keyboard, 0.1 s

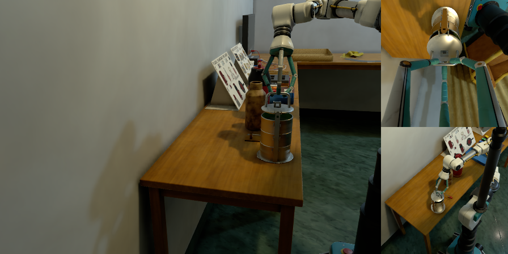R 295 279 1067, -15 85 -50, 74 -25 -63, 21, tips 0 -23 199, 20 11 200, -4 2 197. Camera 523, -1 35 94, 100 4 0

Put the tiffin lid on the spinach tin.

> f5 z3
